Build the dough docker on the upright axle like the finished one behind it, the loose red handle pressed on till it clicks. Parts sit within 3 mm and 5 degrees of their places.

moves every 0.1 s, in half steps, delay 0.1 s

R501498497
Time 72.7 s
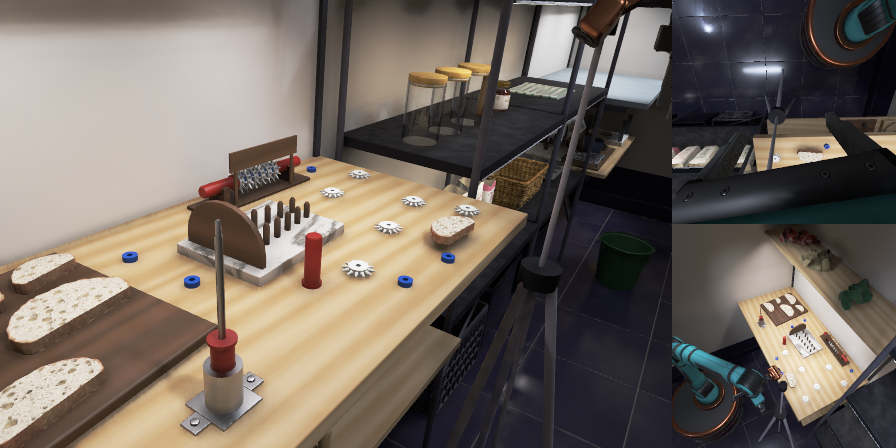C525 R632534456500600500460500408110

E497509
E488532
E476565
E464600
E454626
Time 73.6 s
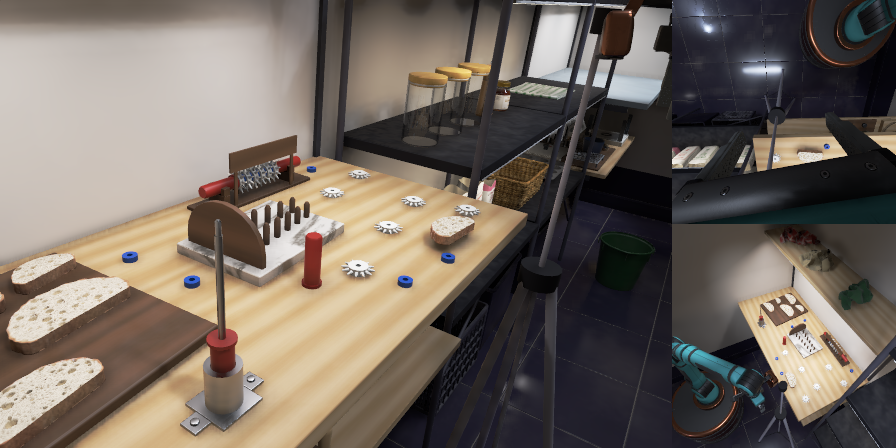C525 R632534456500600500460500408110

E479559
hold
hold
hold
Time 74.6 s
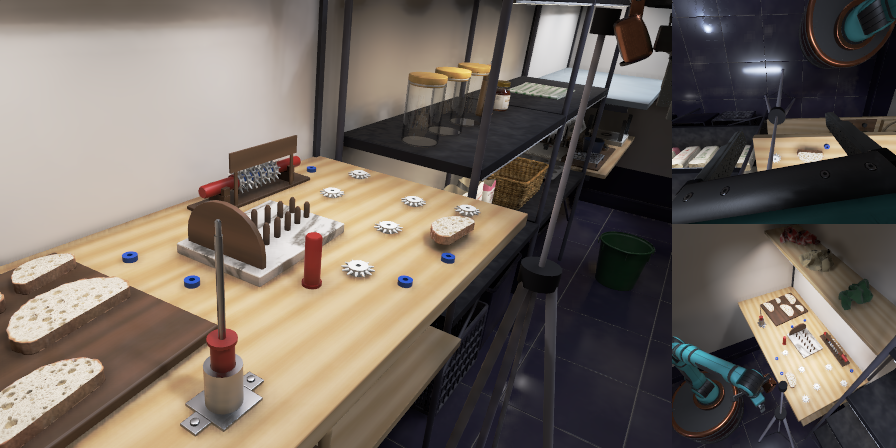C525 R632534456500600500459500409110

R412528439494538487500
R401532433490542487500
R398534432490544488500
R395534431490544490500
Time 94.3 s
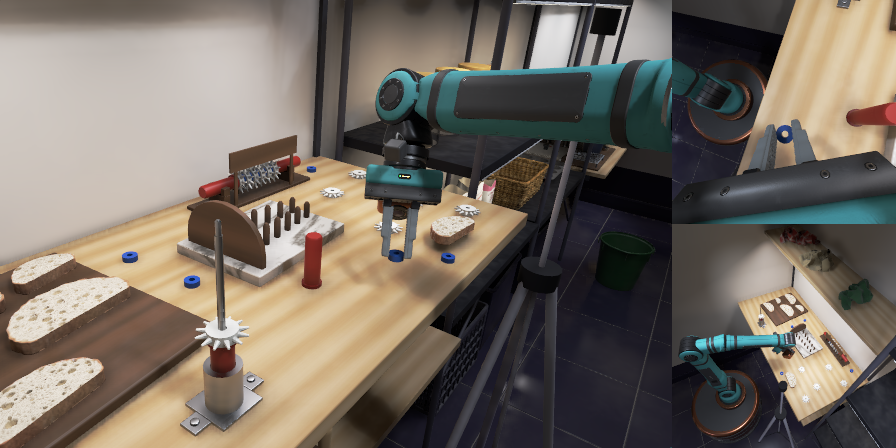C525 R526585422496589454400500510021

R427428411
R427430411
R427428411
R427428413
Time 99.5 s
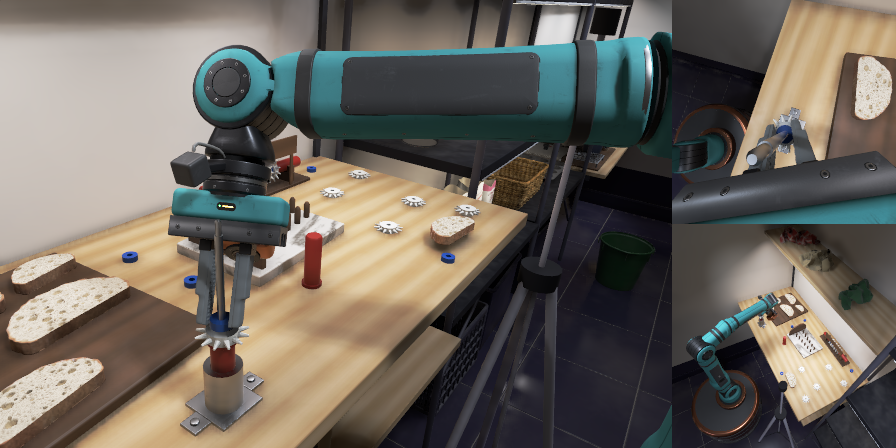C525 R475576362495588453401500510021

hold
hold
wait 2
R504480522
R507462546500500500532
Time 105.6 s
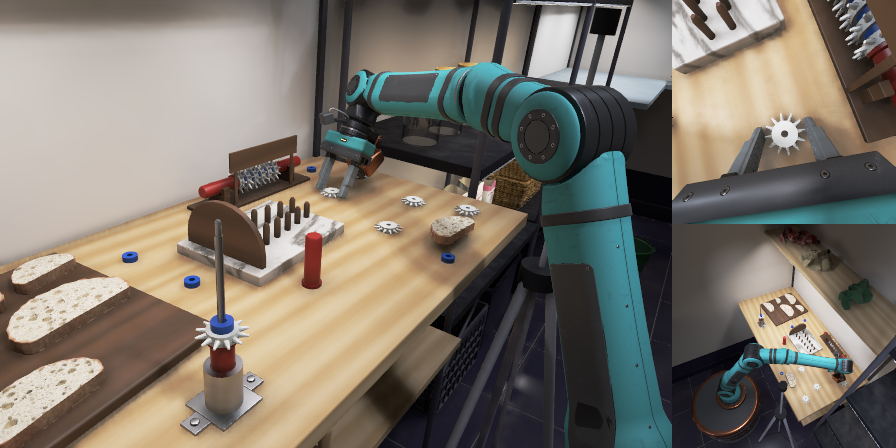C525 R503602523469588465425500567055

R501496499500500500490
hold
hold
R502498496
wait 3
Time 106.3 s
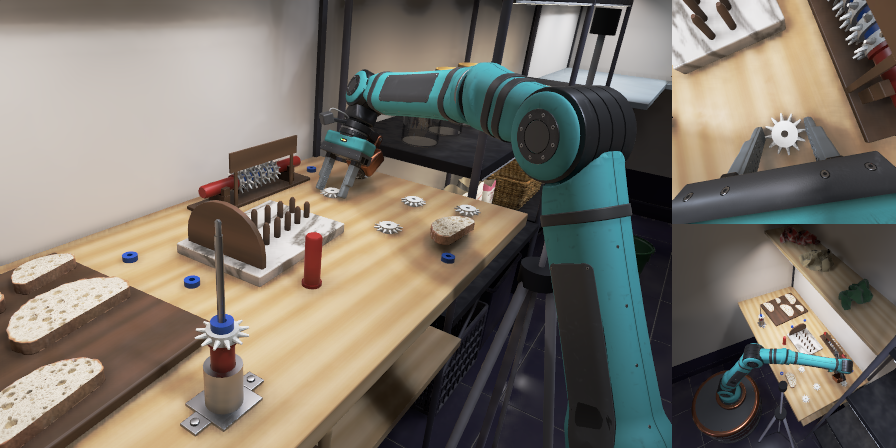C525 R503602523469588465425500567055

R499470493
R498444483500498500500
R494418457501494501500
R491412430501492501500
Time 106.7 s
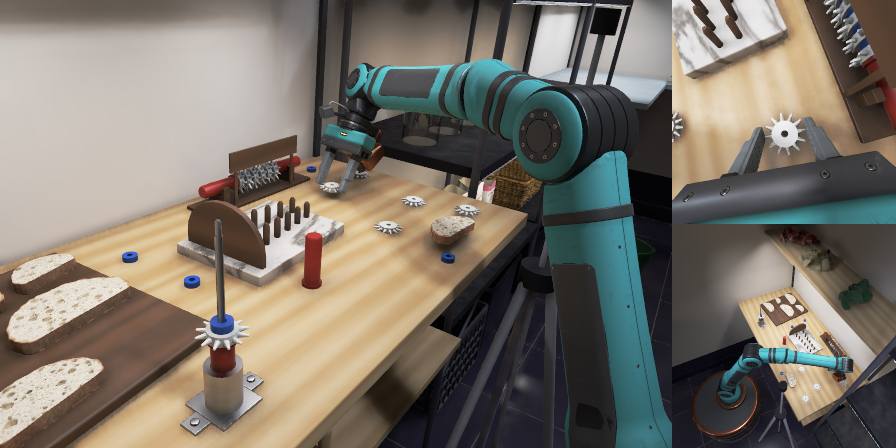C525 R503597521469588465425500566055

R485416404500488500500
R482426389500486500500
R480434382500484500500
R479436379500486500500
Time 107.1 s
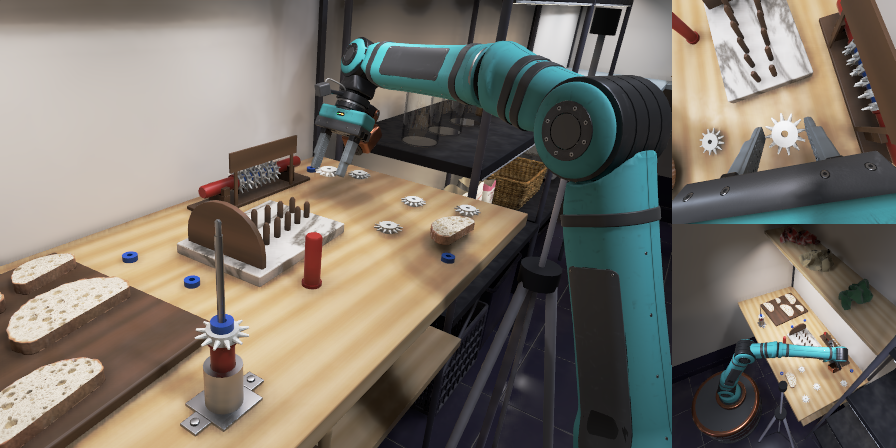C525 R500583505471588463421500561055

R482436379500486500500
R480438379500486500500
R481438380498484501500
R481438379498484501500
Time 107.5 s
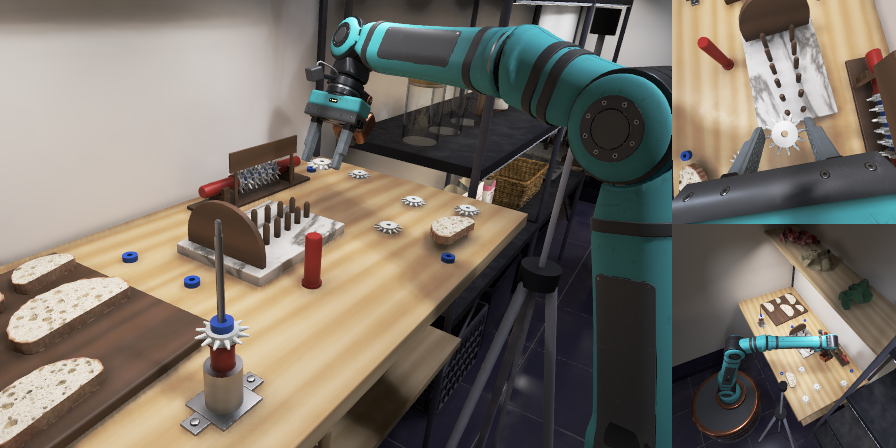C525 R497573485475589461416500554055

R482436380498486501500
R480438379500486500500
R480442378500486500500
R480446377500484500500
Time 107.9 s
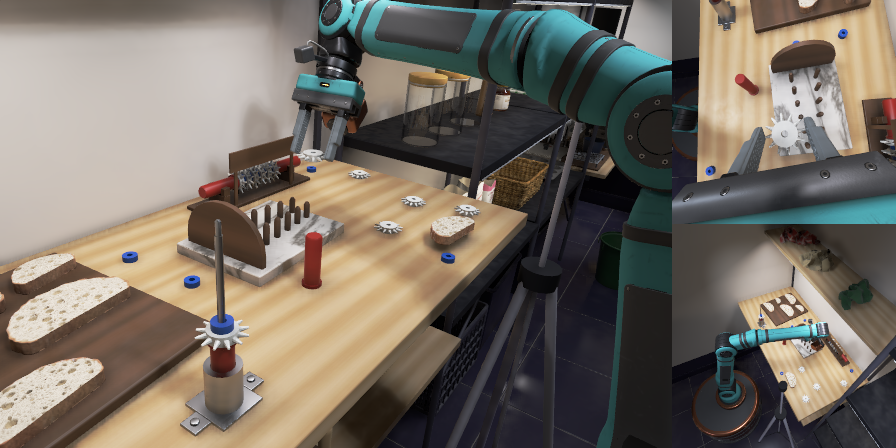C525 R493562464478588459411500546055

R479450374500484500500
R481452372500484500500
R480456371498486501500
R479460372498486501500
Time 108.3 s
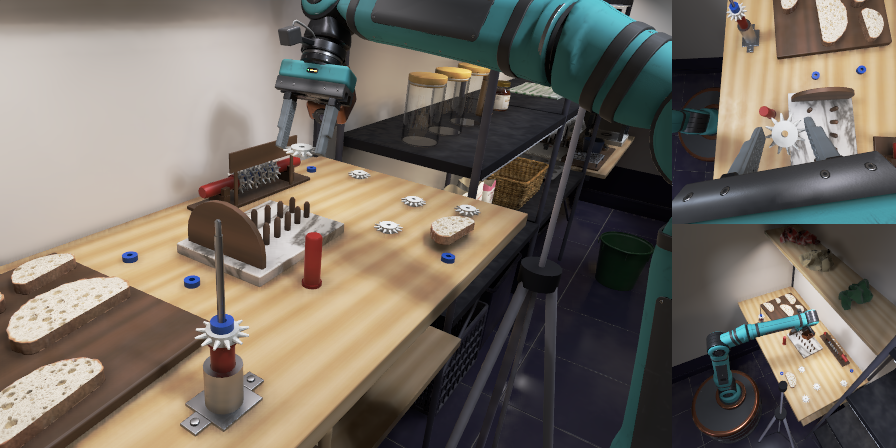C525 R489554442483589457407500537055

R479466371498486501500
R479470369500486500500
R480472367500486500500
R479472368500486500500
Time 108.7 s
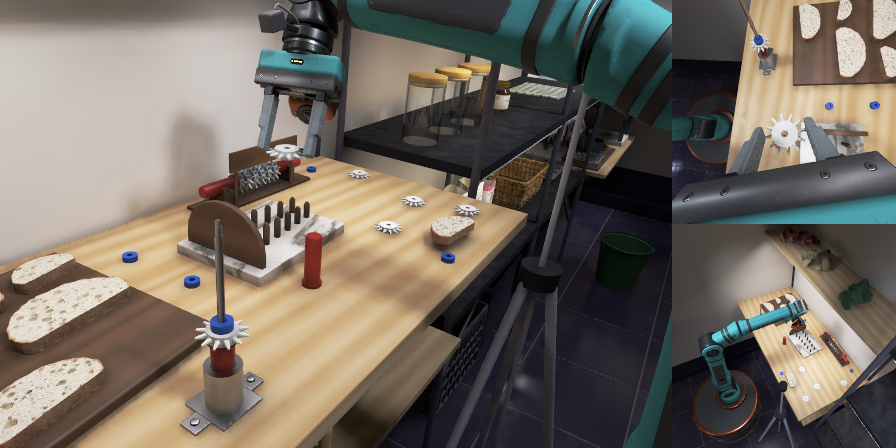C525 R485548417487589456404500529055

R478474369498484501500
R479474369498484501500
R478474369498484500500
R479474369498486500500
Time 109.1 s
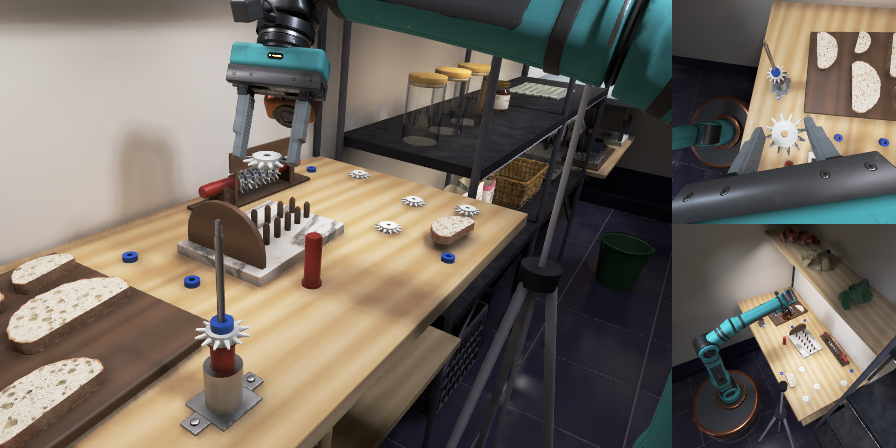C525 R481544398491589455402500520055

R478478370498486500500
R480484376498488500500
R481494392498490502500
R484506409
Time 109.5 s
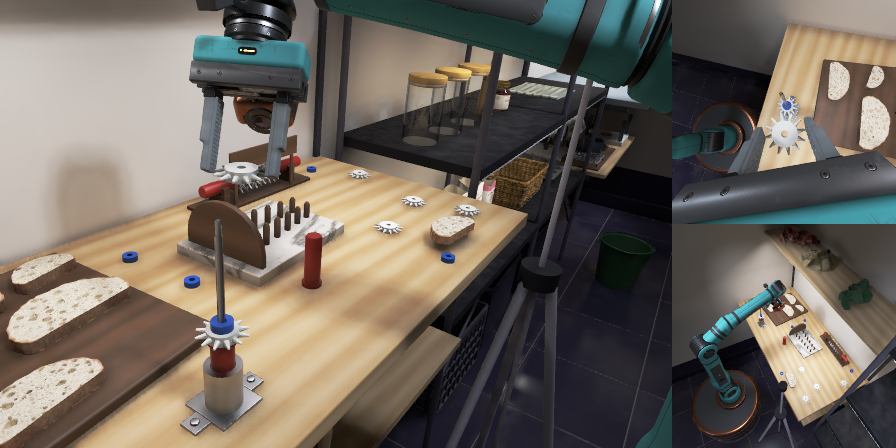C525 R477541373495589454401500512055

R488518429498496500500
R490522445500498500500
R494516466
hold
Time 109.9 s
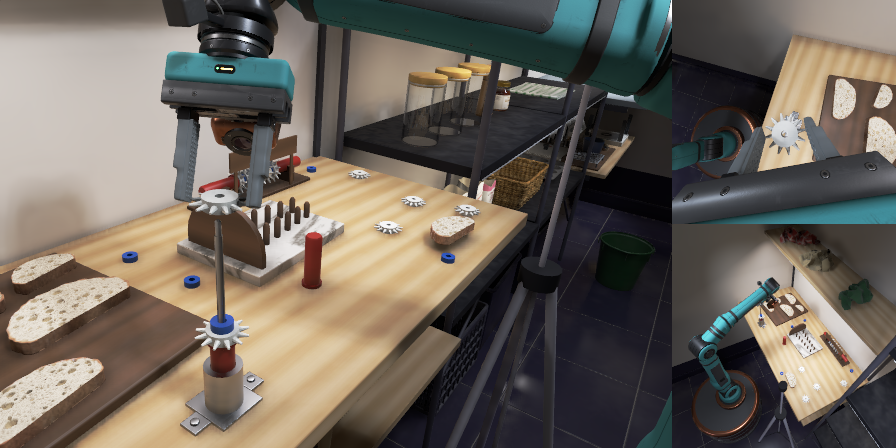C525 R475544363496588453400500510055

hold
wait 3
R504500502
hold
hold
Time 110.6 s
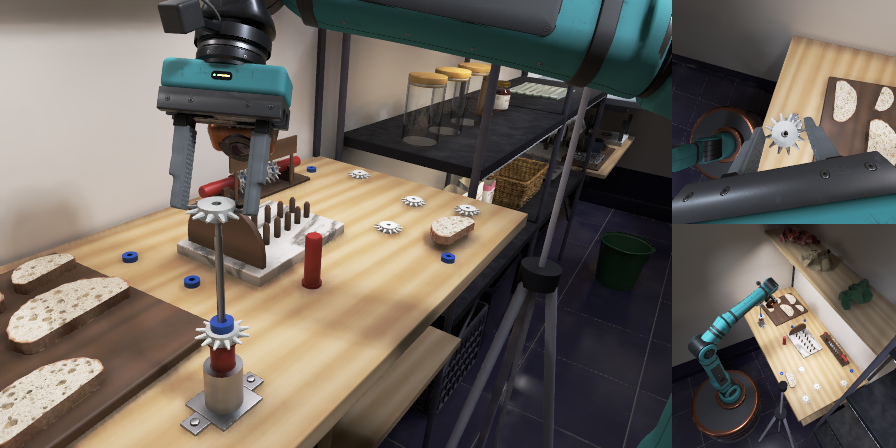C525 R475545362495588454400500510055

R502498502
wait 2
R502500500
R502504500
R502508500
